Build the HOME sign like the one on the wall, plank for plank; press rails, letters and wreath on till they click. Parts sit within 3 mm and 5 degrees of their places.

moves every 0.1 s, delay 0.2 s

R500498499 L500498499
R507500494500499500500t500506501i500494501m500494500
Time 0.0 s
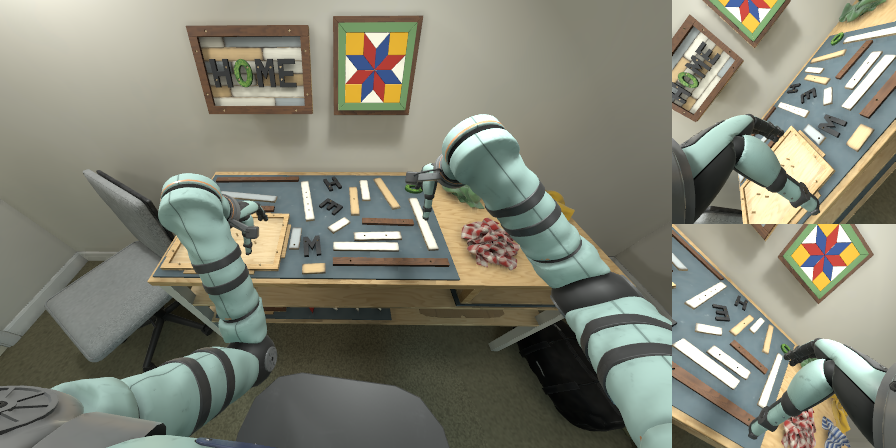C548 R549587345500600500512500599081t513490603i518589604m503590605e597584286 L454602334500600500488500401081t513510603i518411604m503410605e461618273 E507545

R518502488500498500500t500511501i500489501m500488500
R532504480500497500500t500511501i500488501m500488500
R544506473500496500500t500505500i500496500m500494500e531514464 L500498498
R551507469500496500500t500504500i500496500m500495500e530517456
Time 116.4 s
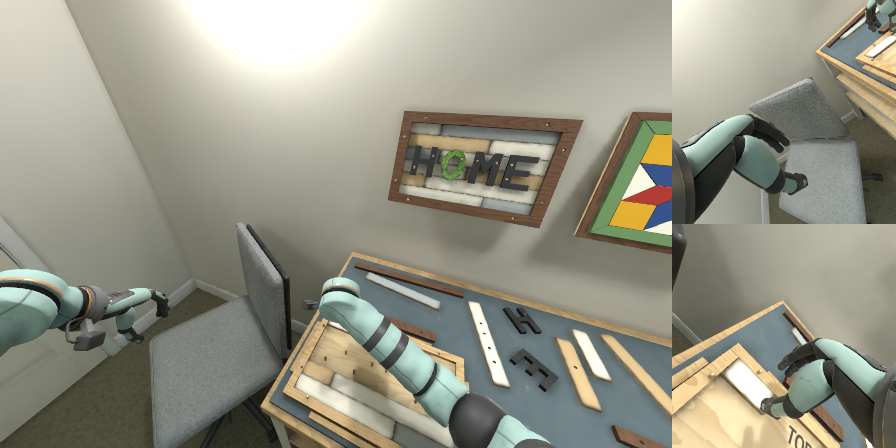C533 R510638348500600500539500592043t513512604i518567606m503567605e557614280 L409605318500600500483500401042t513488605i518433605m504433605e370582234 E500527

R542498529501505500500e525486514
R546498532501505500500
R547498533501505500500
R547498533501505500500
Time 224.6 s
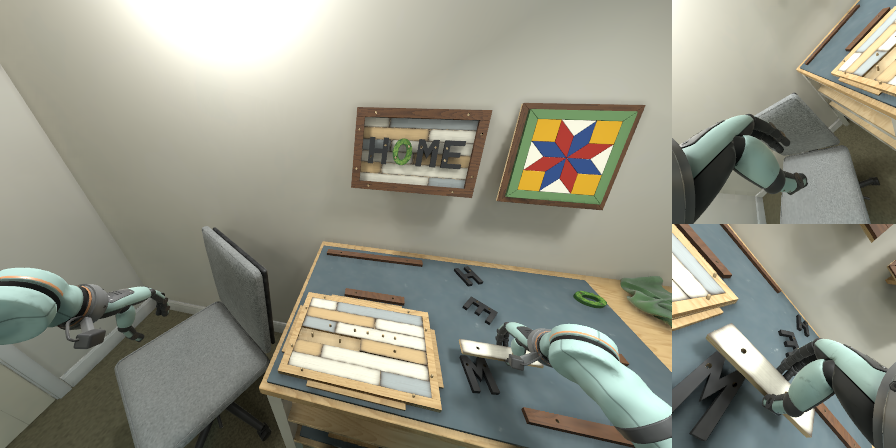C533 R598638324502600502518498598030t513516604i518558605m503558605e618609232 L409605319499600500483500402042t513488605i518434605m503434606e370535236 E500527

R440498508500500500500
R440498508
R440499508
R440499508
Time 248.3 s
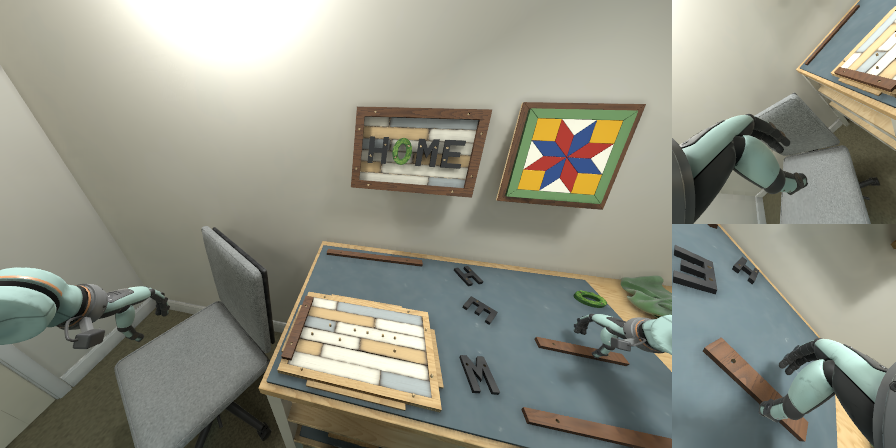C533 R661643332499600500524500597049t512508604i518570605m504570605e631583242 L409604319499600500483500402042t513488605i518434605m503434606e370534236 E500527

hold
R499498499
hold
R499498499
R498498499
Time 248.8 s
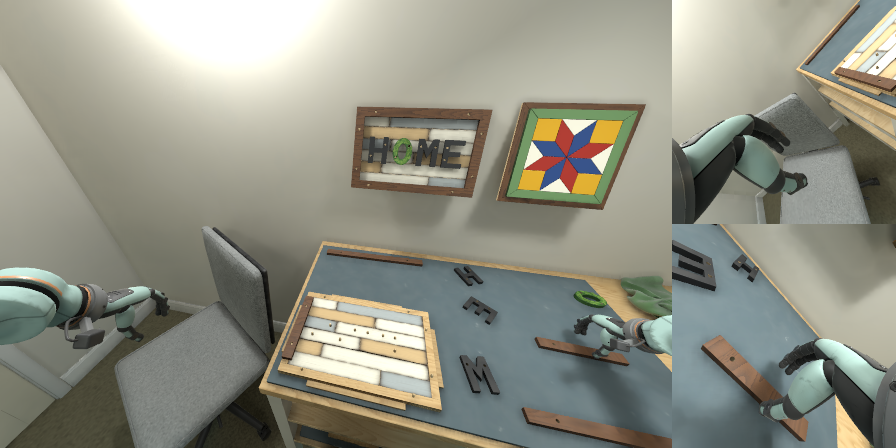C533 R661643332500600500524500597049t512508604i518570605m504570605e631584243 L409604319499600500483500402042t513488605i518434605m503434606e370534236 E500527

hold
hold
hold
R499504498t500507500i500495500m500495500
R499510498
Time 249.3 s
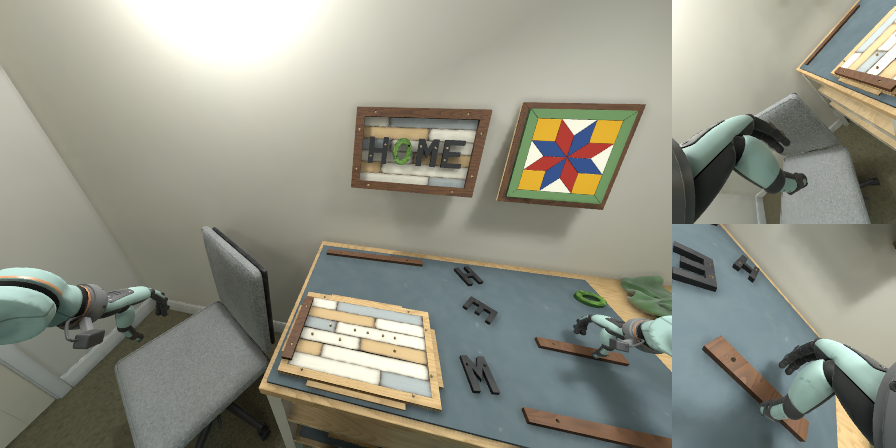C533 R661643332500600500524500597049t512508604i518570605m504570605e631584242 L409604319499600500483500402042t513488605i518434605m503434606e370534236 E500527

R499512498i500495500
R499512499t500505500i500495500m500495500
R500508499t500504500i500495500m500495500
R500505499t500504500i500495500m500495500
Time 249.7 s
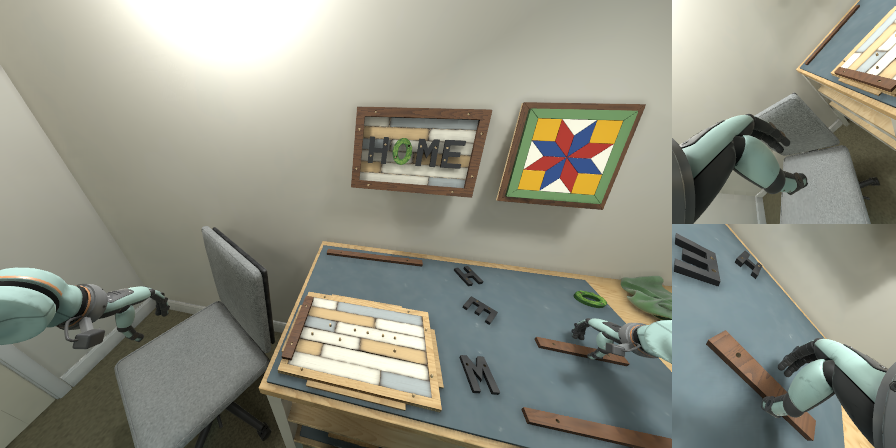C533 R661647332500600500524500597039t512514605i518566605m504566605e630586243 L409604319499600500483500402042t513488605i518434605m503434606e370534236 E500527

Rt500504500i500495500m500495500
Rt500504500i500495500m500495500
Rt500504500i500495500m500495500
Rt500505500i500495500m500495500
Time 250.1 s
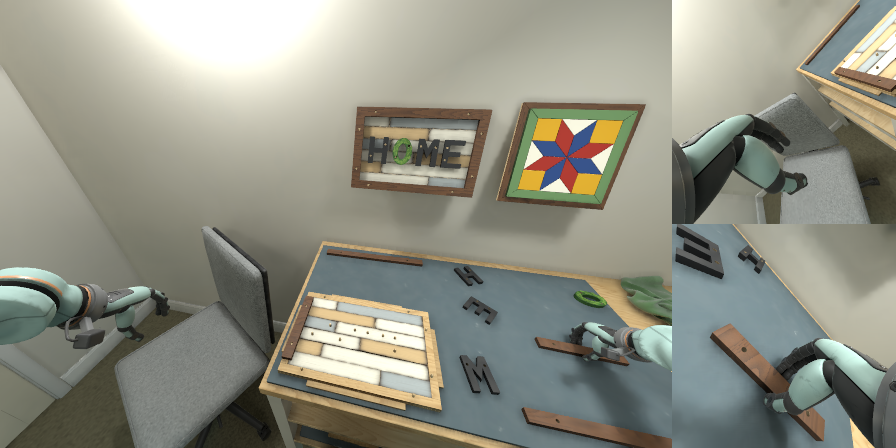C533 R661651332500600500524500597029t512519605i518560605m504560605e629588244 L409604319499600500483500402042t513488605i518434605m503434606e370534236 E500527

Rt500501500i500499500m499500500
Rt501506498i500497499m500499499
Rt501511497i499494498m500498499
Rt501515496i499491497m500496498
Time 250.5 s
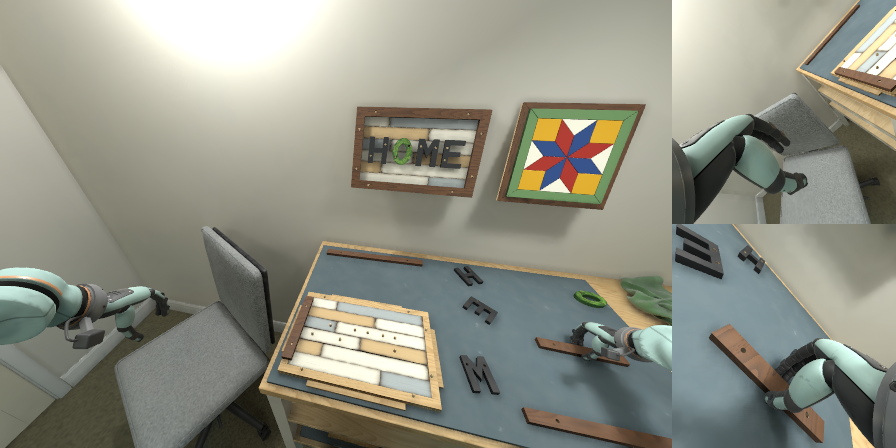C533 R661650332500600500524500597024t512520605i518556606m503557606e629588244 L409604319499600500483500402042t513488605i518434605m503434606e370534236 E500527

Rt501513497
Rt501513497m500495499
R499498499i500491498
hold
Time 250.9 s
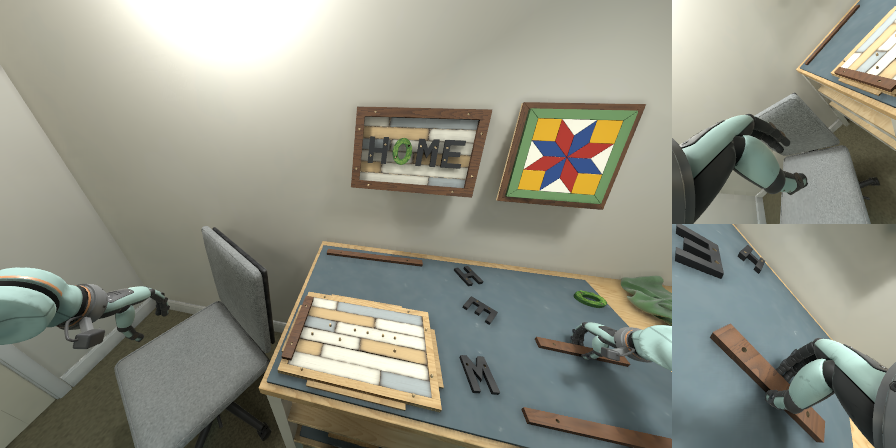C533 R661650331500600500524500597022t512522604i517556605m503556605e629588244 L409604319499600500483500402042t513488605i518434605m503434606e370534236 E500527

Rt502513497
hold
Ri500492498
hold
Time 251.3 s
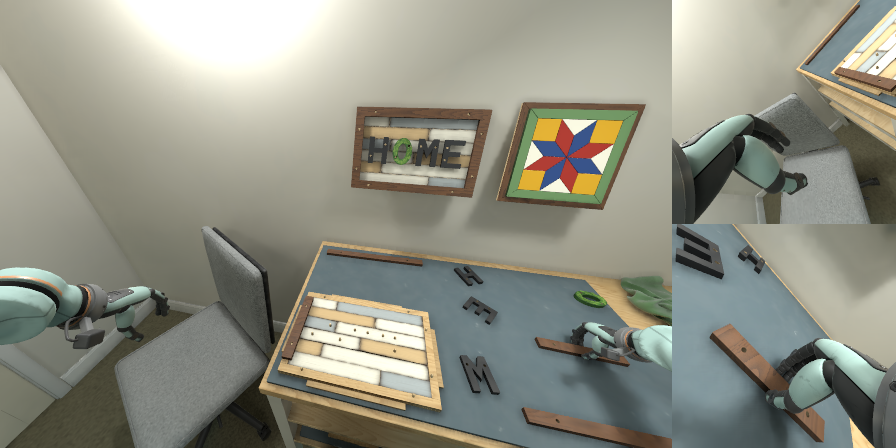C533 R661650331500600500524500597021t513522604i518556605m503556605e629588244 L409604319499600500483500402042t513488605i518434605m503434606e370534236 E500527

hold
Rm500496498
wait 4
R500488499
R500479499
R499477499
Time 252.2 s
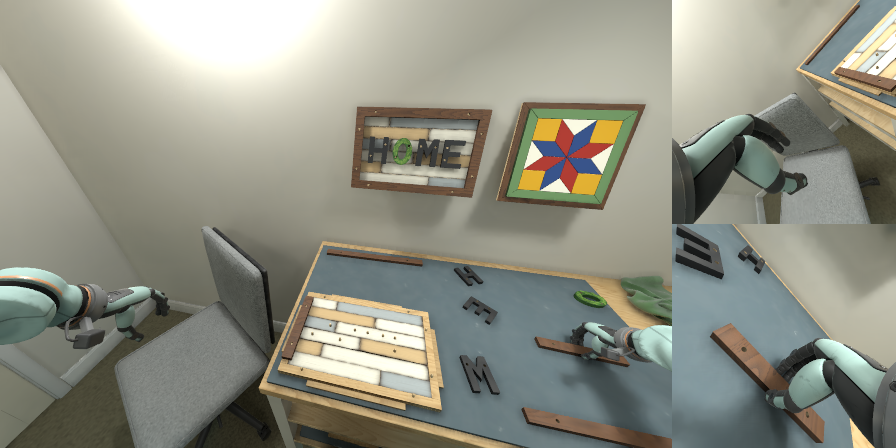C533 R661650331500600500524500597021t513522604i518556605m503556605e629588244 L409604319499600500483500402042t513488605i518434605m503434606e370534236 E500527

R499480499
R499488499
hold
R500498499
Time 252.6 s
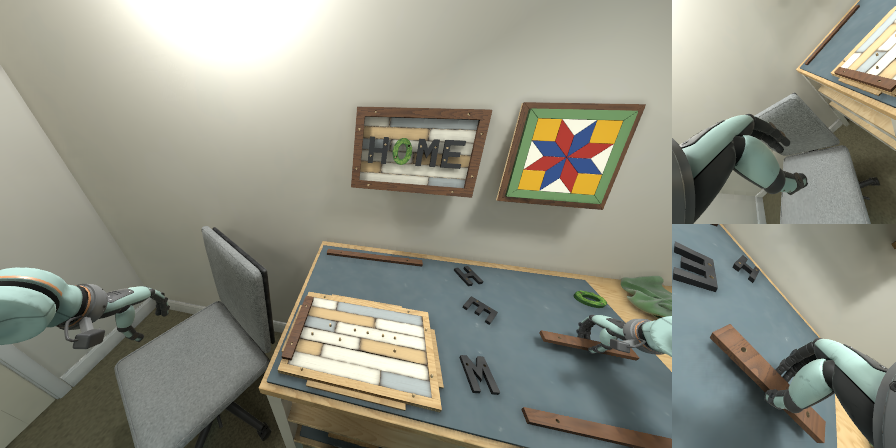C533 R661642332500600500524500597021t513522604i518556605m503556605e631583242 L409604319499600500483500402042t513488605i518434605m503434606e370534236 E500527

hold
R498498499
R487498499500494500500
R474497498500487500500
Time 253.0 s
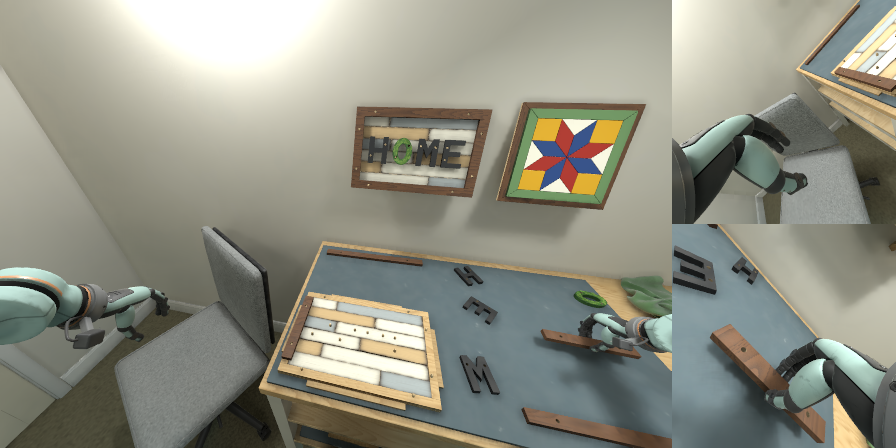C533 R661641331500600500524500597021t513522604i518556605m503556605e631583241 L409604319499600500483500402042t513488605i518434605m503434606e370534236 E500527

R459496498500480501500
R448496498500475501500
R443496498500472501500
R441496498500471501500
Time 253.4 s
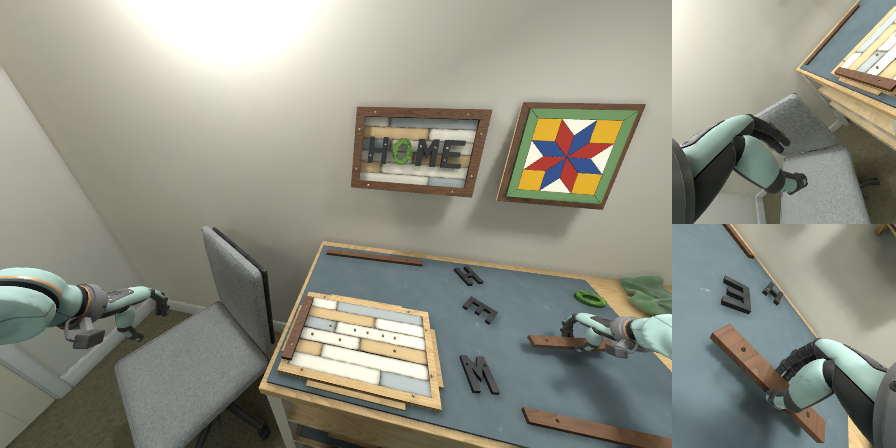C533 R647641331500600500501500600021t513522604i518556605m503556605e632583239 L409604319499600500483500402042t513488605i518434605m503434606e370534236 E500527

R440497498500470501500
R441497498500470501500
R441496499500470501500
R440496498500470501500
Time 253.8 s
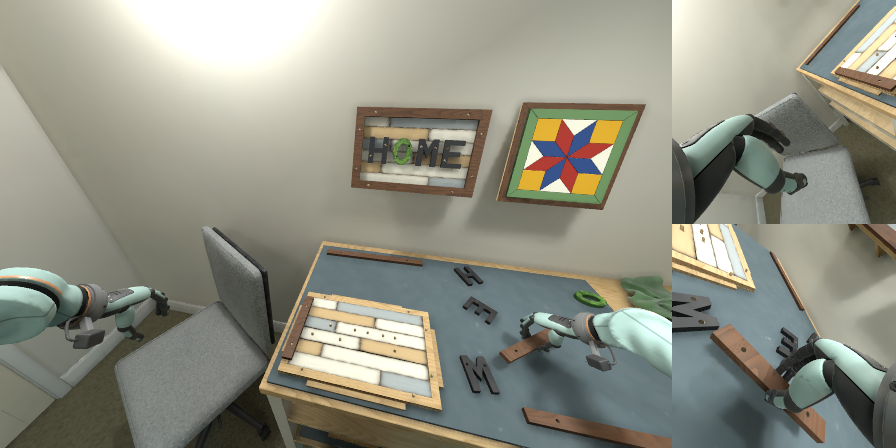C533 R621640331500600500458500591021t513522604i518556605m503556605e631585238 L409604319499600500483500402042t513488605i518434605m503434606e370534236 E500527

R440496498500471501500
R440496498500471501500
R441496498500470501500
R442496499500471501500
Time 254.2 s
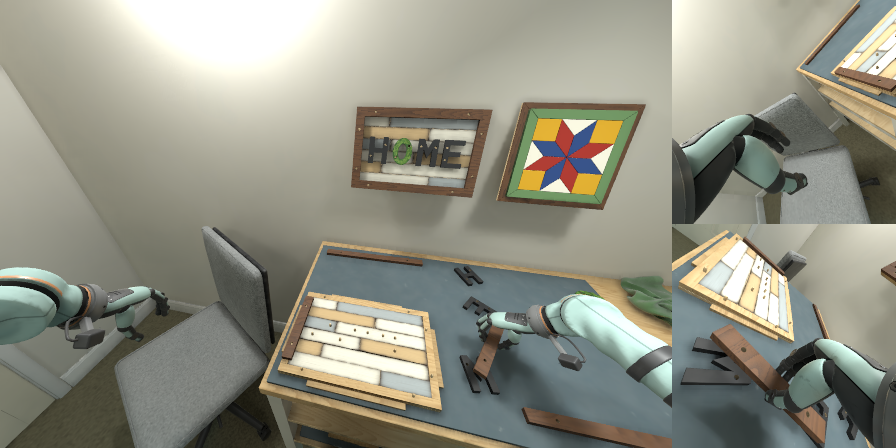C533 R595639330500600500423500563021t513522604i518556605m503556605e628589245 L409604319499600500483500402042t513488605i518434605m503434606e370534236 E500527

R445498499500475501500
R450501498500480501500e479514526
R462503498500488501500
R475504498500495501500
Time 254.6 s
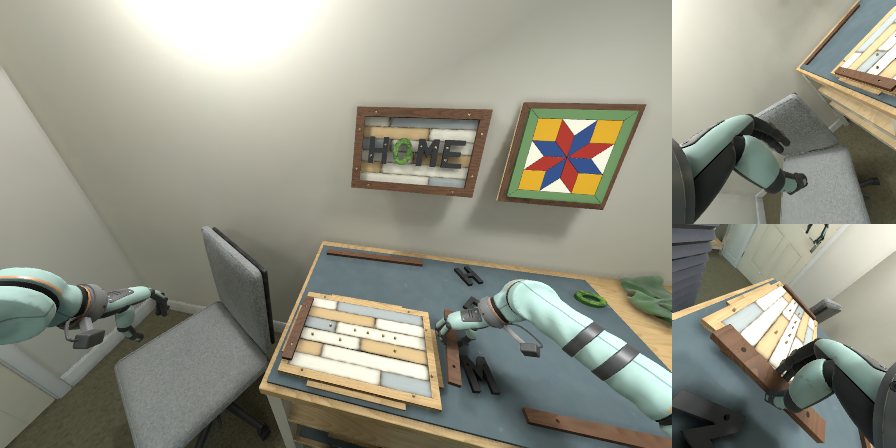C533 R570639329499600500404500527021t513522604i518556605m503556605e622593257 L409604319499600500483500402042t513488605i518434605m503434606e370534236 E500527

R488502499500498501500
R497500499
hold
hold
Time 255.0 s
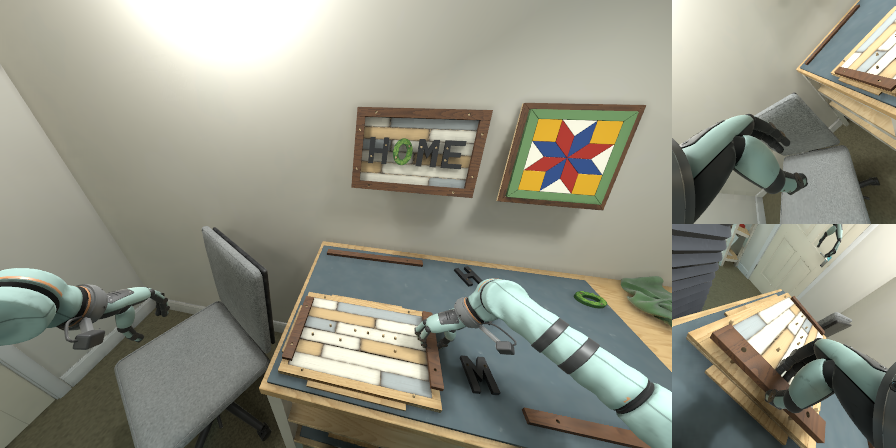C533 R560641329499600499402499519021t513522604i518556605m503556605e616597263 L409605319500600500483500402042t513488605i518434605m503434606e370534236 E500527

hold
hold
R501499499
R502499499
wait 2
R500499499
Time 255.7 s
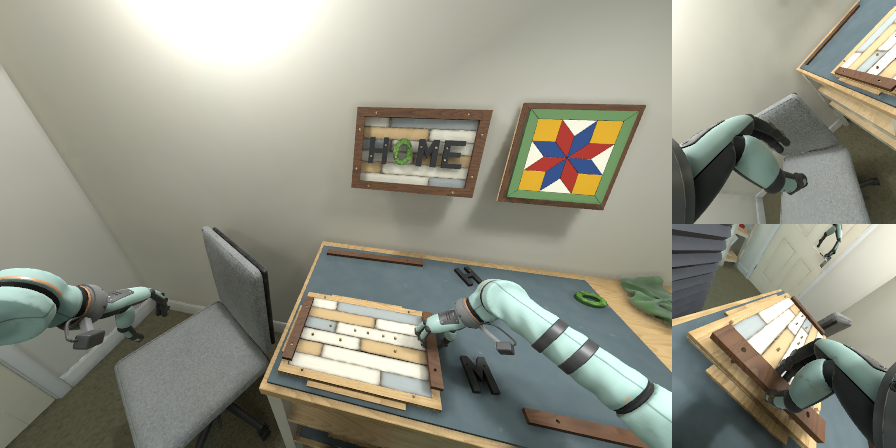C533 R561641329498600499402499519021t513522604i518556605m503556605e616598263 L409605319500600500483500402042t513488605i518434605m503434606e370534236 E500527

hold
R500502499
R500506500499500500500
R501506500
R501504500
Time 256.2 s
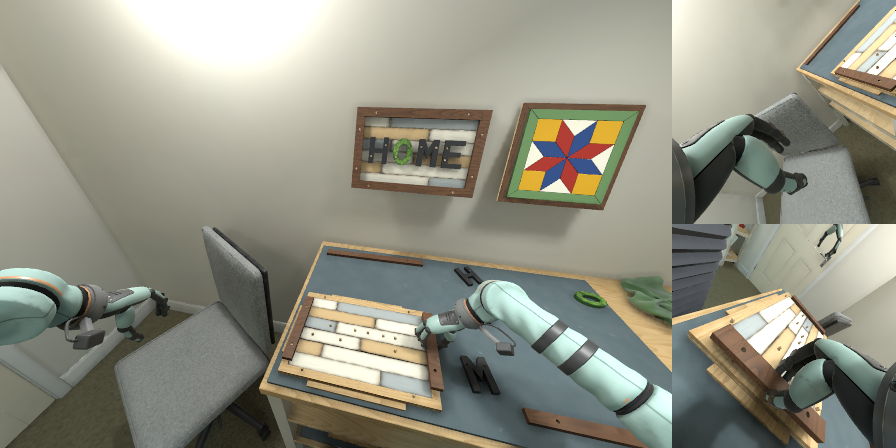C533 R561642329498600499402499519021t513522604i518556605m503556605e616598262 L409605319500600500483500402042t513488605i518434605m503434606e370534236 E500527

R500503499
R500502499
R501502499
R501502499
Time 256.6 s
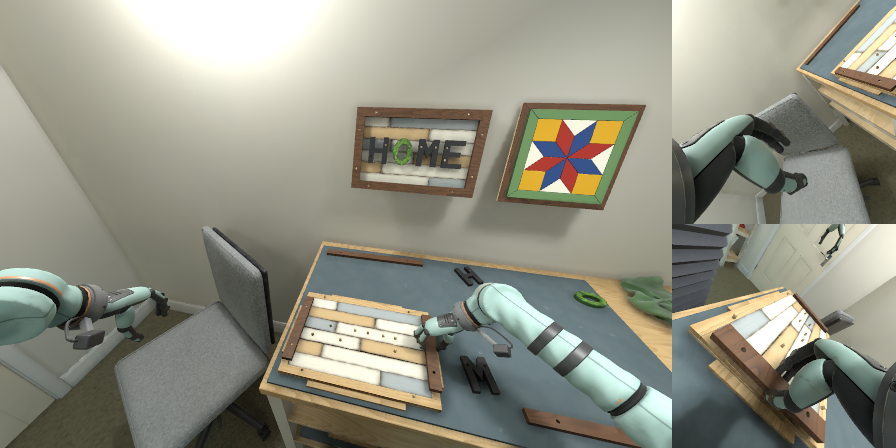C533 R561645330498600498402499519021t513522604i518556605m503556605e615599263 L409605319500600500483500402042t513488605i518434605m503434606e370534236 E500527

R500501499
R500500499
hold
hold
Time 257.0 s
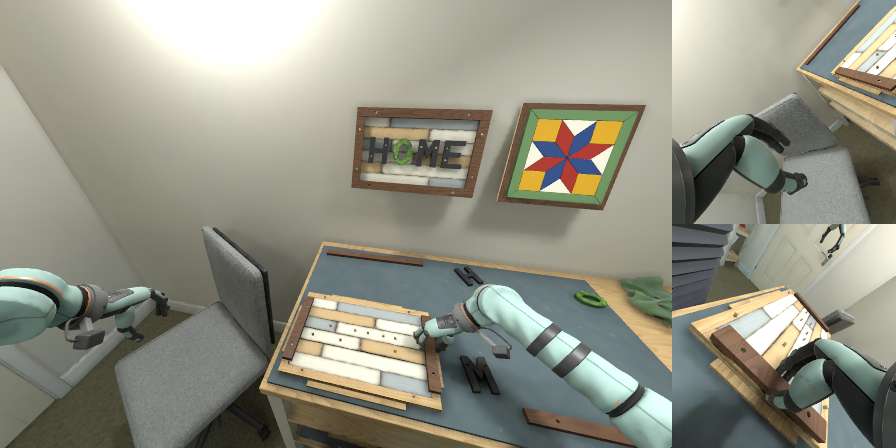C533 R561646330499600498402499519021t513522604i518556606m503556605e615600263 L409605319500600500483500402042t513488605i518434605m503434606e370534236 E500527

R500500499t500508499i499494499m500498500
R501501499t502525491i499483494m500492497
R501501499t505540479i499473487m500487494
R500501499t506544474i499469484m501484493
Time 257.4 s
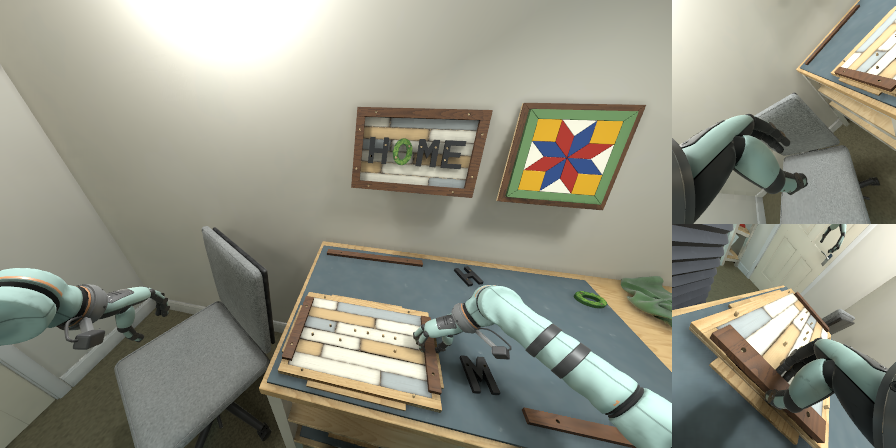C533 R561646330498600498402499519022t513522605i518556606m503556605e615600262 L409605319500600500483500402042t513488605i518434605m503434606e370534236 E500527

R500503499
R500505499
R500507499
R501509499
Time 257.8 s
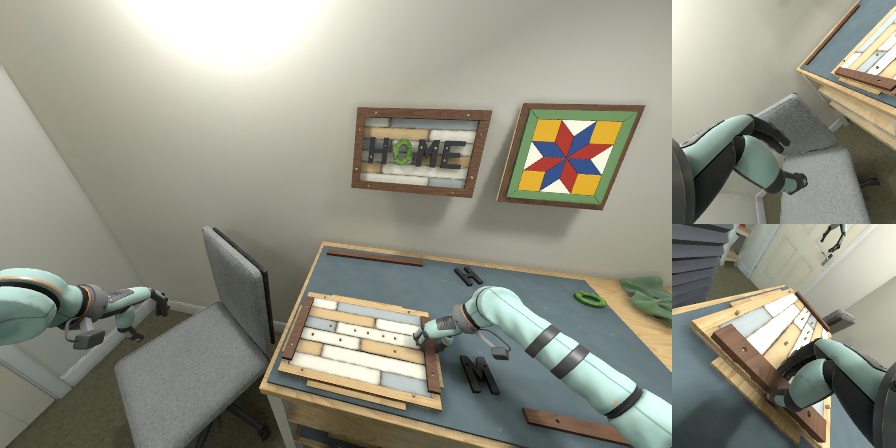C533 R561647330498600499402499519019t513524604i517555605m504556605e614600263 L409605319500600500483500402042t513488605i518434605m503434606e370534236 E500527

R501510499
R501511499
R501511499
R501510499
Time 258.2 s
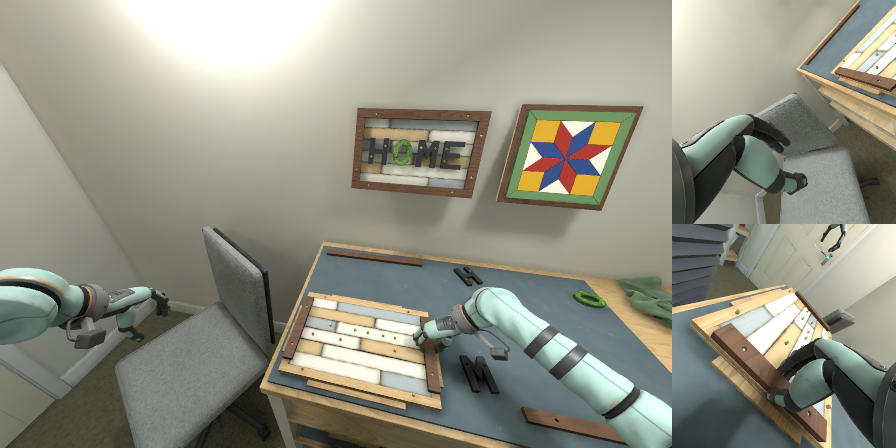C533 R561648331498600499402498519019t513523604i517555605m504555604e614601264 L409605319500600501483500402042t513488605i518434605m503434606e370535237 E500527

R501506499
R501501499
R501498499
R501496499
R501495499
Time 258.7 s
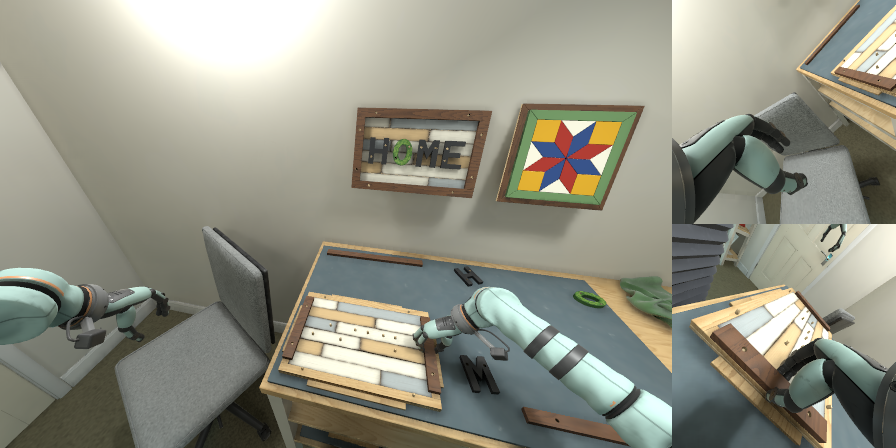C533 R561647330498600499402499519019t513523605i517555605m504555604e614601263 L409605319500600500483500402042t513488605i518434605m503434606e370535237 E500527

hold
hold
hold
hold
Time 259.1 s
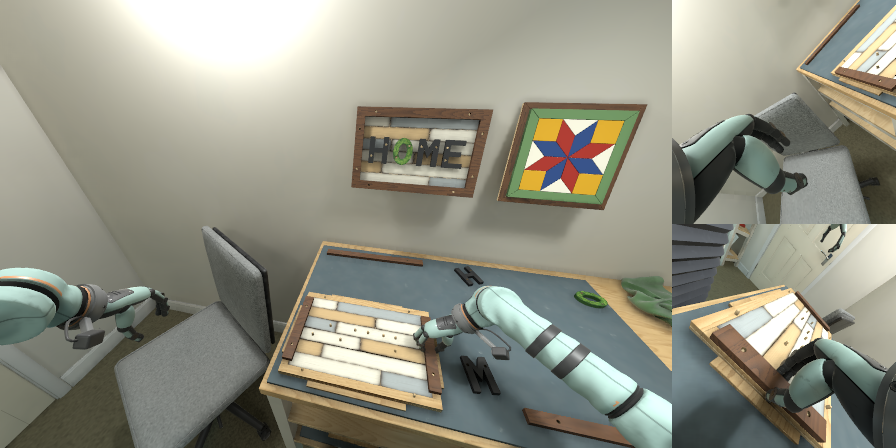C533 R561647329498600498402499519019t513523605i517555605m504555604e615600262 L409605319500600500483500402042t513488605i518434605m503434606e370534235 E500527

hold
R501498499t502525490i500484494m500492497
R501499499t499500500i500499500m500499500
Rt500499500i500501500m500501500
Rt500499500i499501500m500501500
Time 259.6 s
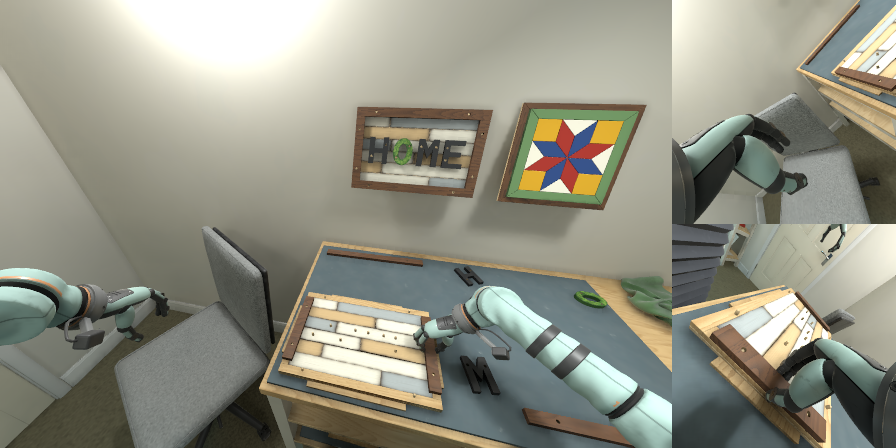C533 R561647329498600498402499519020t513523605i518555605m504555605e615600262 L409605319500600500483500402042t513488605i518434605m503434606e370534235 E500527

Rt500499500i500502500m500502500
R500497499t500498500i500502500m500502500
R500490499t500493500i500507500m500507500
R500482499t500495500i500505500
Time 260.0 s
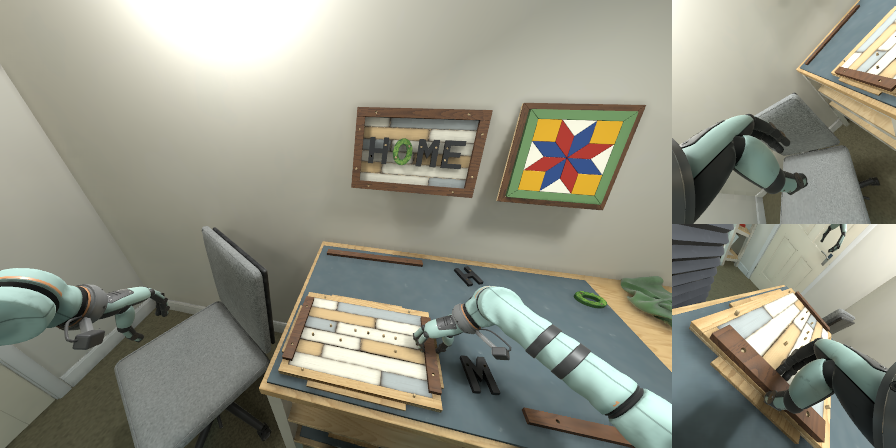C533 R561647330498600498402499519025t513520605i517558605m504558605e615600262 L409605319500600500483500402042t513488605i518434605m503434606e370534236 E500527

R500480499501500499500t500497500i500502500m499503500
R500483499501500498500m499499500
R500489499t500501500
hold
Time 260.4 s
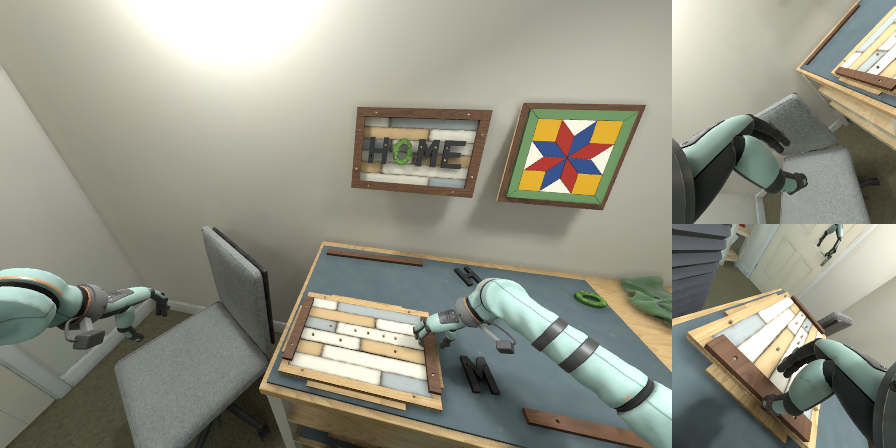C533 R561640330500600499402500519035t512515605i517563605m504563605e616597263 L409605319500600500483500402042t513488605i518434605m503434606e370534236 E500527

hold
hold
R511499493501506500500t500495500i500505500m500505500
R524499487501513500500t500492500i500509500m500509500
R536499482500519500500e521494463
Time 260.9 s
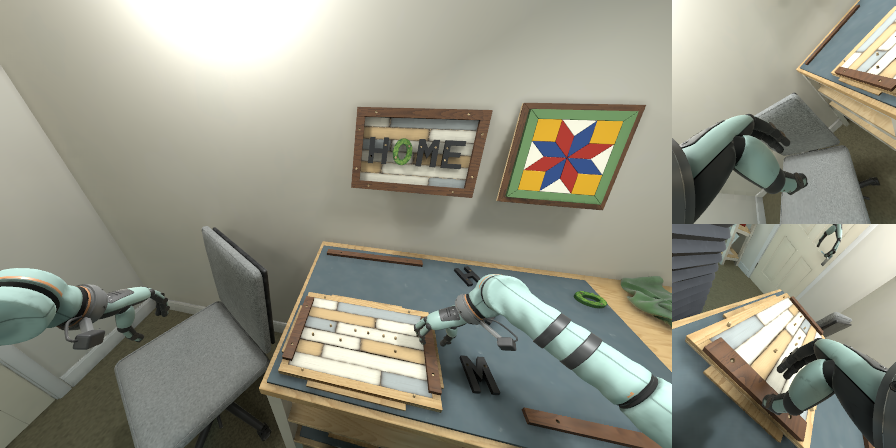C533 R561638330500600499402500519033t513516605i517562605m504562605e617596264 L409605319500600500483500402042t513488605i518434605m503434606e370534236 E500527

R546499478500525500500e523489454
R550499475500528500500e523483449
R551499475500528500500e519480449
R551499475500528500500e514480451
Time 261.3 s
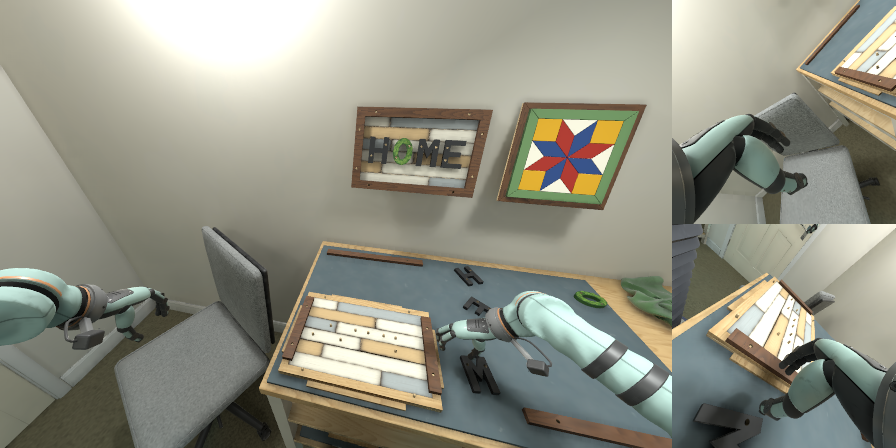C533 R576638322500600500412500547049t512509605i517570606m503570605e626592247 L409605319500600500483500402042t513488605i518434605m503434606e370534235 E500527

R551499475500529499500
R551500475500529499500
R551500474500529500500
R551499474500529500500e497491461
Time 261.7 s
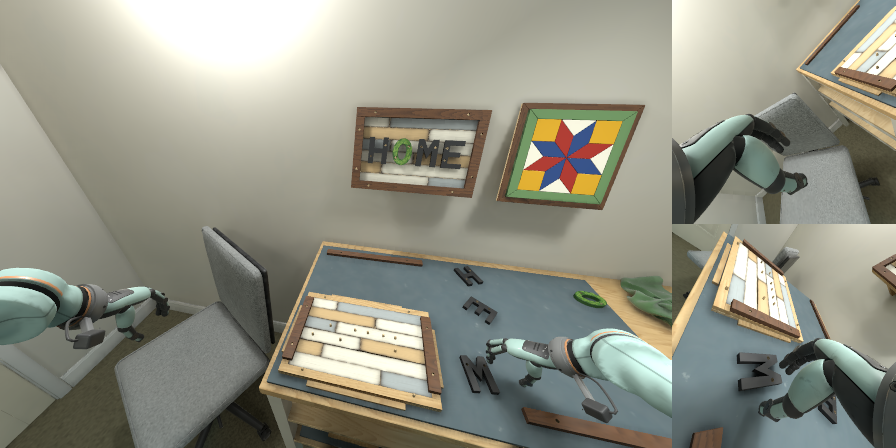C533 R599638312500600500440500580050t512508605i517571605m503571605e633583225 L409605319500600500483500402042t513488605i518434605m503434606e370534236 E500527

R552499474500528499500
R552500474499529499500
R551502475499528499500
R547505477500523499500
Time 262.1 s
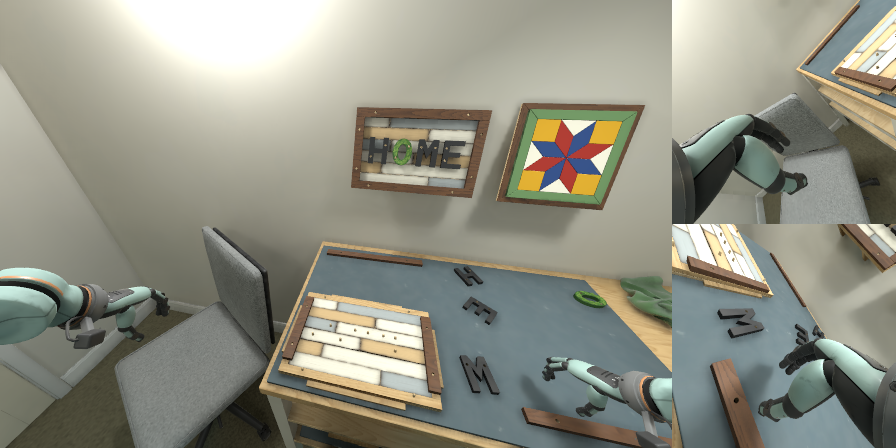C533 R622638301500600501480499598050t512508605i517571605m503571605e632577207 L409605319500600500483500402042t513488605i518434605m503434606e370535236 E500527

R541510480500518500500
R530513484500511500500
R519512490
R509507495
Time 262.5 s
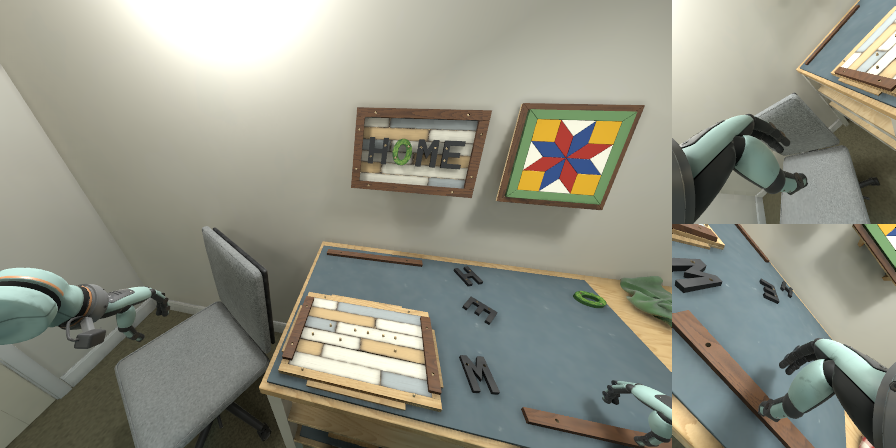C533 R642640291499600501516500599050t512508605i517571605m503571605e630577198 L409605319500600500483500402042t513488605i518434605m503434606e370535237 E500527

R502502498
hold
hold
hold
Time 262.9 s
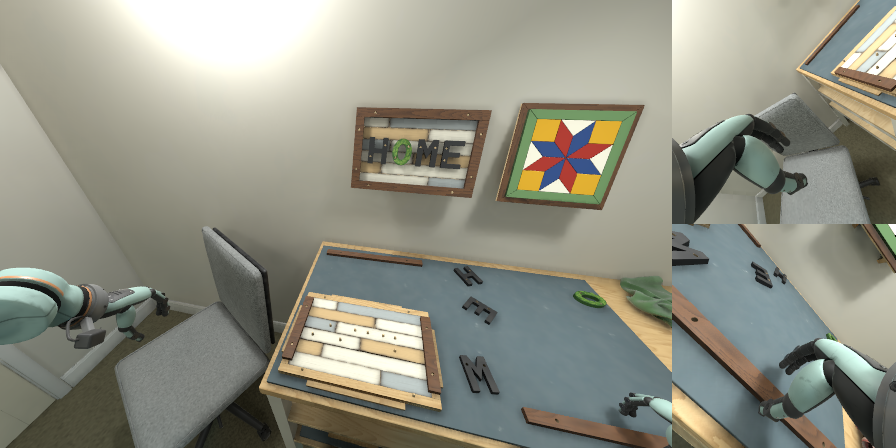C533 R647644289500600501519499598050t512508605i517571605m503571605e629579197 L409605319499600500483500402042t513488605i518434605m503434606e370535236 E500527

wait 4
R500503499500501500500t500504500i500495500m500495500
R500507499499501500500
R500510499m500495500
R500511500t500504500i500495500m500495500e496512500
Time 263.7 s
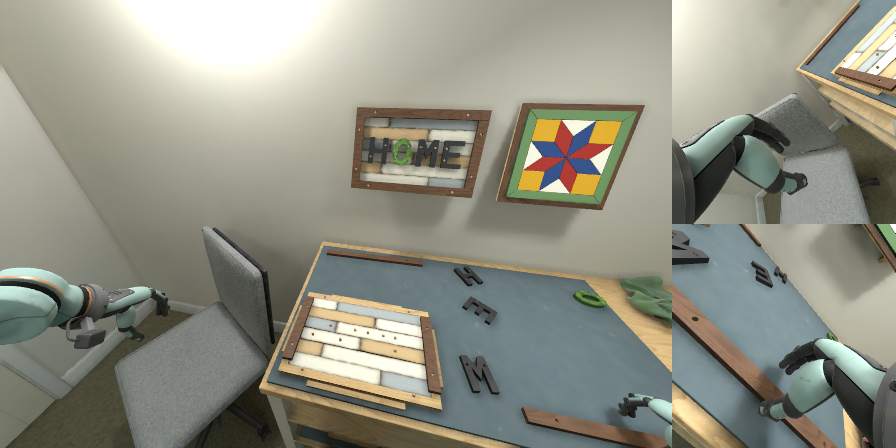C533 R647645289500600500520500598049t513509605i517570606m503570605e629580198 L409605319500600500483500402042t513488605i518434605m503434606e370535236 E500527

R500508500t500504500i500495500m500495500e497510501
R500504499t500504500i500495500m500495500
R500502499t500505500i500494500m500495500
Rt500505500i500494500m500495500
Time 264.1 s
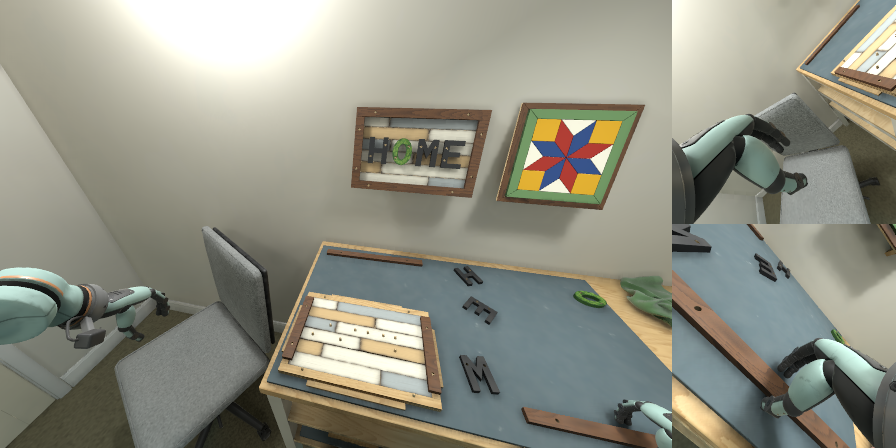C533 R647650289500600500520500598037t513514605i517563606m504563605e628583198 L409605319499600500483500402042t513488605i518434605m503434606e370534236 E500527

Rt500505500i500494500m500495500
Rt500506500i500494500m500495500
Rt500506499i500494499m500495500
Rt500502499i500498499m500499500
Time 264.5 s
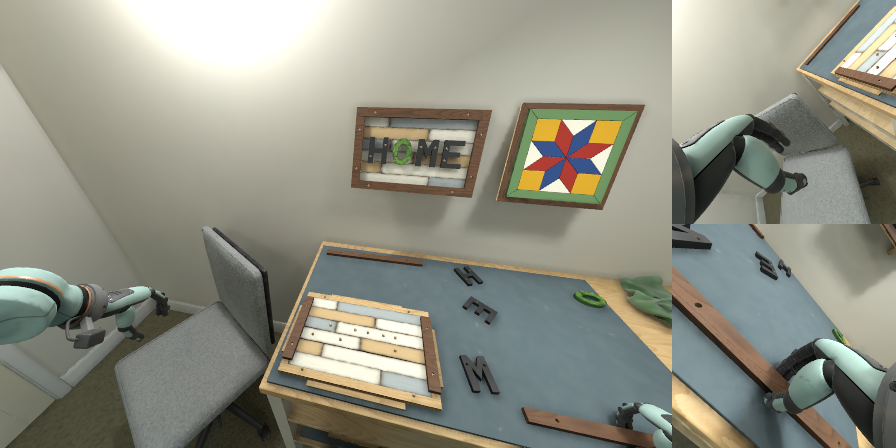C533 R648651289500600500520500598026t513519605i517557606m504557605e628584199 L409605319500600500483500402042t513488605i518434605m503434606e370535236 E500527

Rt500507498i500496498m500499499
Rt501513497i500493498m500498499
Rt501516496i500490497m500496498
hold
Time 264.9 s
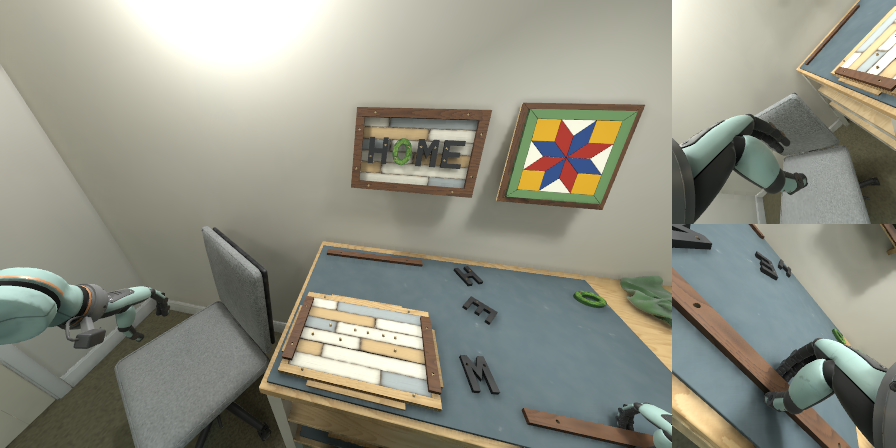C533 R648651289500600500520500598023t513520605i517555605m504555605e628584199 L409605319499600500483500402042t513488605i518434605m503434606e370534236 E500527

hold
Rt502514497i499492498
hold
hold
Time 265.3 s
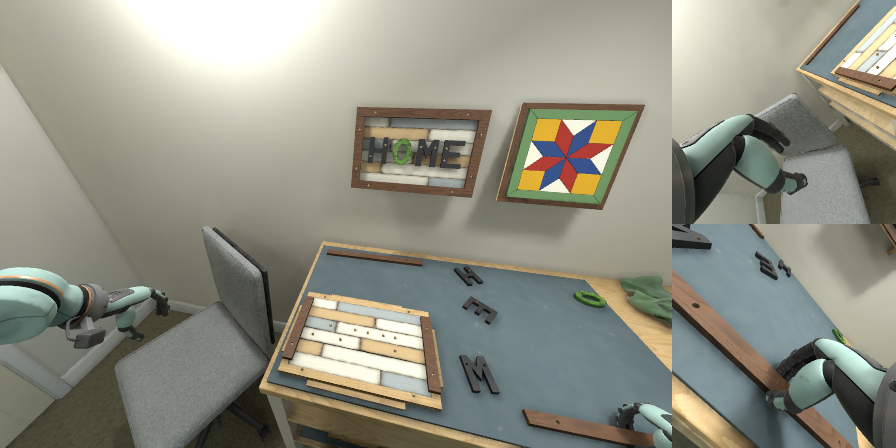C533 R648651289500600500520500598021t513521604i518555605m503555605e627584199 L409605319499600500483500402042t513488605i518434605m503434606e370534236 E500527

hold
hold
Ri500492498
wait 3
R500488499
R499478499
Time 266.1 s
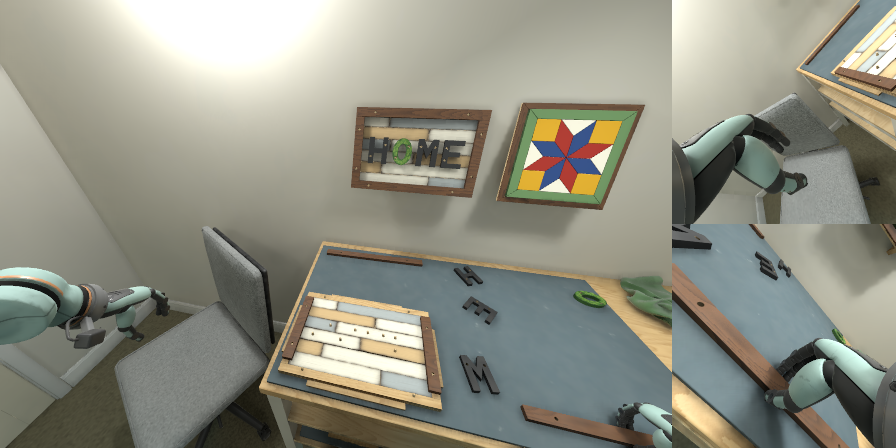C533 R648651289500600500520500598021t513522605i517555606m503556605e628584199 L409605319499600500483500402042t513488605i518434605m503434606e370535236 E500527

R499477499
R500480499
R500488499
hold
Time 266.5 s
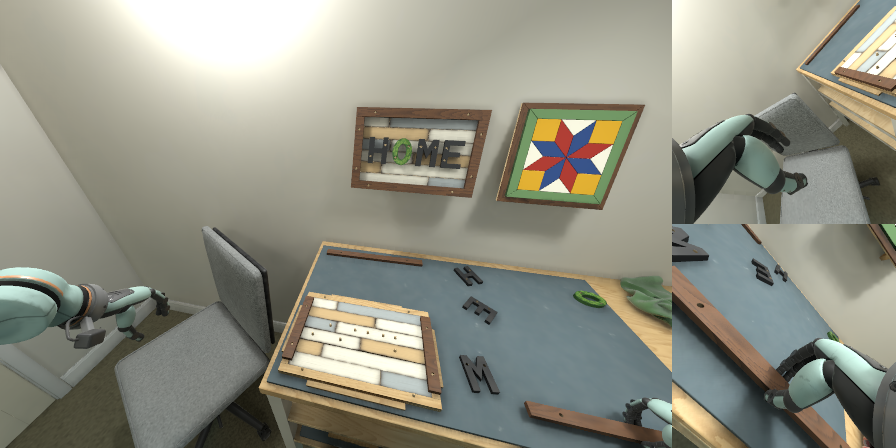C533 R647644289500600500520500598021t514522605i517555606m503556605e629579197 L409605319499600500483500402042t513488605i518434605m503434606e370535236 E500527

hold
R488498502
R474497504
R460497506
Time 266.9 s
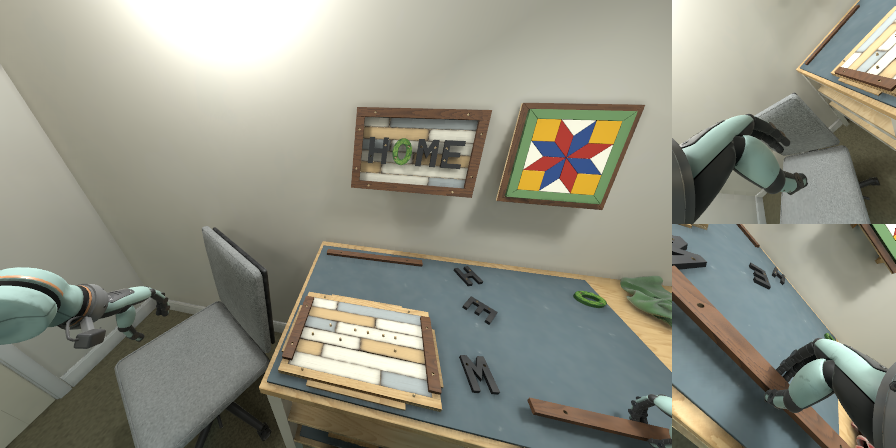C533 R648641289500600500520500598021t514522605i517555606m503556605e629577197 L409605319499600500483500402042t513488605i518434605m503434606e370534236 E500527

R450497508e495517502
R445497509
R443497510
R443497510
